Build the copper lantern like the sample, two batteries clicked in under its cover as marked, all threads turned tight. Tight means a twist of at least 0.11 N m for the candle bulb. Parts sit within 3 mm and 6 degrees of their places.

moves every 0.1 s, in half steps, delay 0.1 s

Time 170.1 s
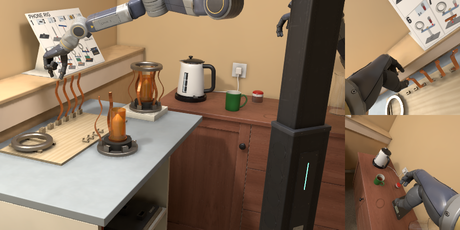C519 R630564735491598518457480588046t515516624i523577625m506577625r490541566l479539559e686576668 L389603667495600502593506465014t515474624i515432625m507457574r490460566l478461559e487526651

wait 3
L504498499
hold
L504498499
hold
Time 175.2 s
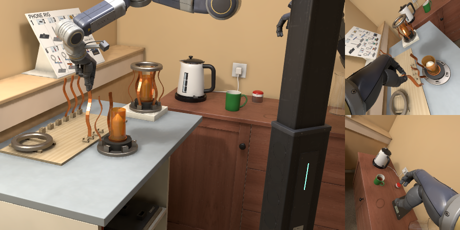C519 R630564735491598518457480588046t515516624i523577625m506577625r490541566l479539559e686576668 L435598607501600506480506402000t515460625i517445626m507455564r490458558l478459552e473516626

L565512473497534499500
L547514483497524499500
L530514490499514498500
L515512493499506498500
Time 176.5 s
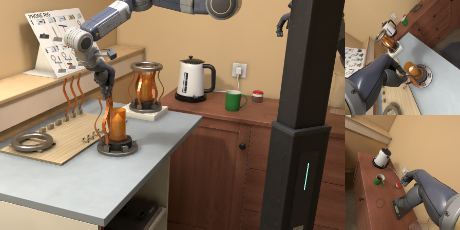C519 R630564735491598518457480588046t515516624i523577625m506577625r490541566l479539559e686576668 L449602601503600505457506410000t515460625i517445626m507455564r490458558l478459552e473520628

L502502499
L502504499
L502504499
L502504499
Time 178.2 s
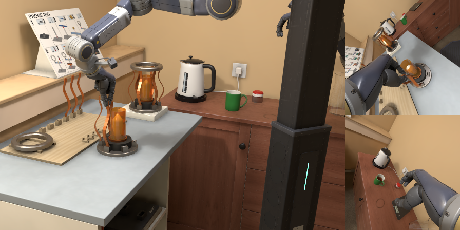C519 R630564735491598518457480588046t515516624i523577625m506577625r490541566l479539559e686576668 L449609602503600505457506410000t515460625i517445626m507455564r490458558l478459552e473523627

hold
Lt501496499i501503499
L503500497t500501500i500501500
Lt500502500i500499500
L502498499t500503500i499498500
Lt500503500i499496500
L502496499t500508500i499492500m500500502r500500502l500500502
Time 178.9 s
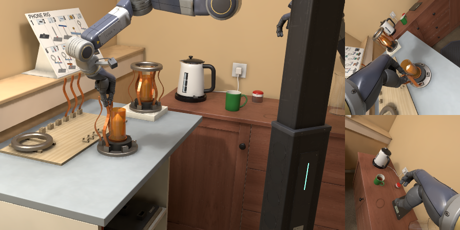C519 R630564735491598518457480588046t515516624i523577625m506577625r490541566l479539559e686576668 L449609602503600505457506410000t515462625i517444626m507455564r490458558l478459552e473523627

L501488497i499494500m500499504r500501504l500501504
L501480497m500499504
L502478499m500501506r500500504l501502504
L504478499r500499503
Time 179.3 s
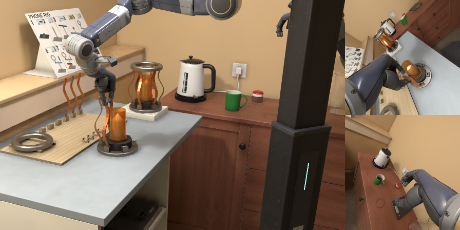C519 R630564735491598518457480588046t515516624i523577625m506577625r490541566l479539559e686576668 L449607602503600505457506410008t515469625i515437626m507455568r490459561l478459555e473522628

L504486499m499501504r500500502l501501503
Lr500500502l500500502
Lm500500502
Lr500501501
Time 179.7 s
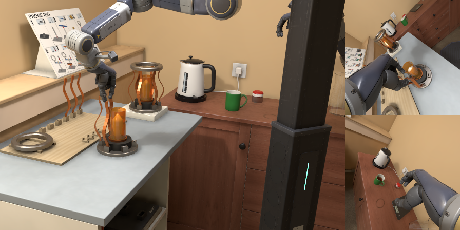C519 R630564735491598518457480588046t515516624i523577625m506577625r490541566l479539559e686576668 L449604602503600505457506410008t515470625i515437626m506456573r490459565l479461559e473520629

L498498501500498500500t500503500i500497500m500500501r500501501
L480490515500490500500t500504500i500495500
L456480533500478500500
L434474549502466499500e502474499
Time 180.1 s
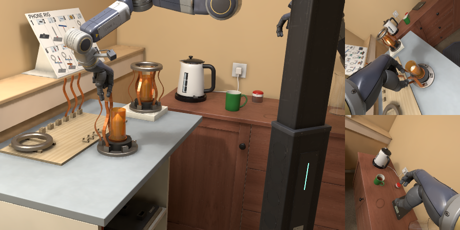C519 R630564735491598518457480588046t515516624i523577625m506577625r490541566l479539559e686576668 L446603604503600505463506407013t515473625i515434626m506456574r490460566l478461559e473520629

L417474562502456499500e502474499
L411478569502452499500e503480503
L410486573502450499500e505490509
L414494580503446501500e509496520
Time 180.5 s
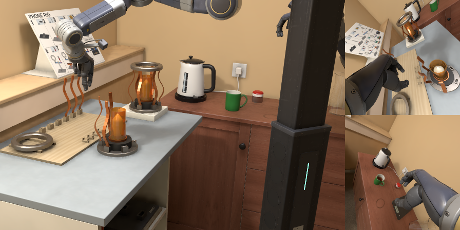C519 R630564735491598518457480588046t515516624i523577625m506577625r490541566l479539559e686576668 L427598618502600507495507400015t515474625i515432626m506456574r490460566l478461559e474515629

L423502588501440502500e519496540
L436504596496436501500e529490558
L446506599496434501500e539492567
L453506603497434503500e546512578
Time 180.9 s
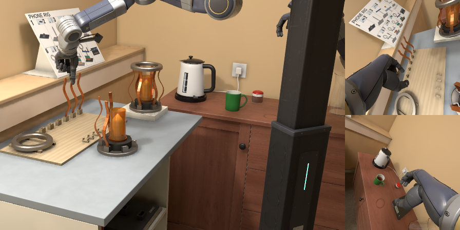C519 R630564735491598518457480588046t515516624i523577625m506577625r490541566l479539559e686576668 L410599638500600506540506409015t515474625i515432626m506456574r490460566l478461559e477514636

L460508603497438503500e552524578
L467506588499450503500
L477506571499460503500
L482508554499468503500
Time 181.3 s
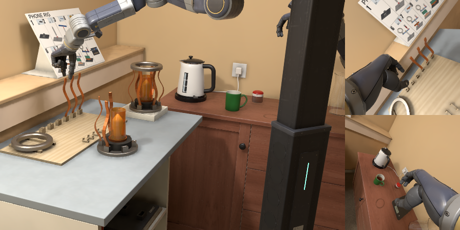C519 R630564736491598518457480588046t515516624i523577625m506577625r490541566l479539559e686576669 L401600659497600504574505433015t515474625i515432626m506456574r490460566l478461559e486517650

L484506547501474502500
L485506545501474502500
L486504547499474503500e515524514
L486504547499476503500
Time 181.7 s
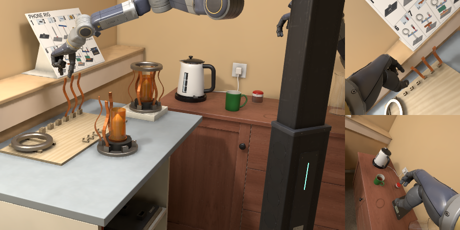C519 R630564735491598518457480588046t515516624i523577625m506577625r490541566l479539559e686576668 L397602671496600503587505451015t515474625i515432626m506456574r490460566l478461559e491523656

L488504540501478502500
L492504528500484500500
L495502516500490500500
L498500507
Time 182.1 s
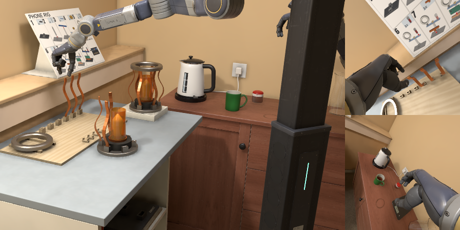C519 R630564735491598518457480588046t515516624i523577625m506577625r490541566l479539559e686576668 L394603679495600501593506463015t515474625i515432626m506456574r490460566l478461559e493529657

L502498499503498501500
hold
L502498499500500500500
hold
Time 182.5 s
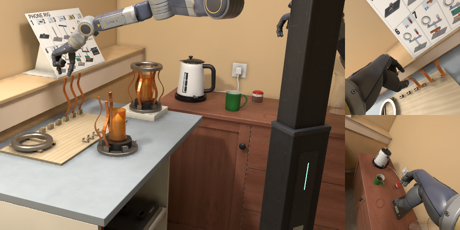C519 R630564735491598518457480588046t515516624i523577625m506577625r490541566l479539559e686576668 L393603680494600502593506465015t515474625i515432626m506456574r490460566l478461559e493530657

hold
hold
L501514496t500493500i500506500
L501528496
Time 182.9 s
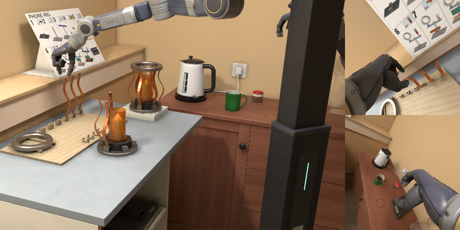C519 R630564735491598518457480588046t515516624i523577625m506577625r490541566l479539559e686576668 L393603680494600502593506464014t515474625i515432626m506456574r490460566l478461559e493530657

L503530495t500493500i500507500
L503526497t500494500i500507500
L501514497t500495500i501507500
Lt500494500i501507500
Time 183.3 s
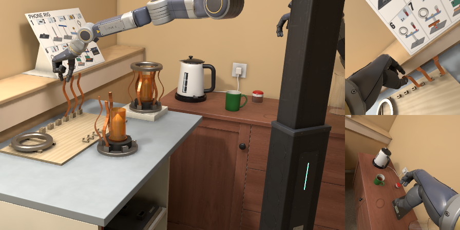C519 R630564735491598518457480588046t515516624i523577625m506577625r490541566l479539559e686576668 L393610679494600502593506464001t515465625i516441626m506456574r490460566l478461559e492535655

L503498497502500499500t500494499i501507499
Lt500494499
Lt500495498i501506498m500500499
Lt501492497i502509497m500500497r500500497l501500497
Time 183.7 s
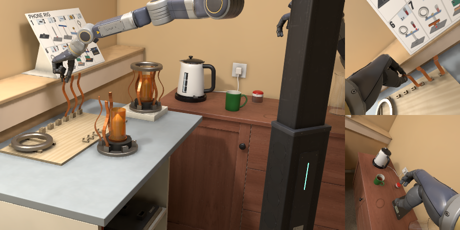C519 R630564735491598518457480588046t515516624i523577625m506577625r490541566l479539559e686576668 L393610679495600503593506465000t515461625i516446626m506456574r490460566l478461559e492535655

hold
Lt501491497i501509497m500500497r500500497
Lm500500497r500500497l500500498
hold
L501496497t501492498m500500497r500500497l500500498
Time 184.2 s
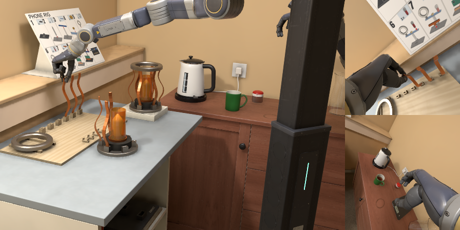C519 R630564735491598518457480588046t515516624i523577625m506577625r490541566l479539559e686576668 L393610679495600502593506465000t515461624i516446626m506456570r490460562l479461556e492535655

hold
L501496497m500500497r500499498l500499498
hold
Lm500500497r500499499
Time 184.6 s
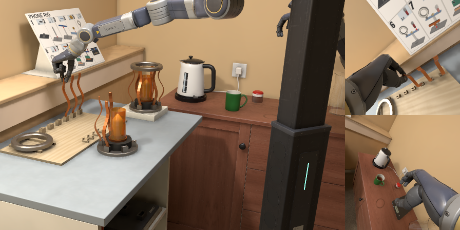C519 R630564735491598518457480588046t515516624i523577625m506577625r490541566l479539559e686576668 L393610679495600502593506465000t515461625i516446626m506456567r490460559l479460554e492535655

hold
L501488497m500499499r499499499l500499499
L501472497
L504464499e503476510
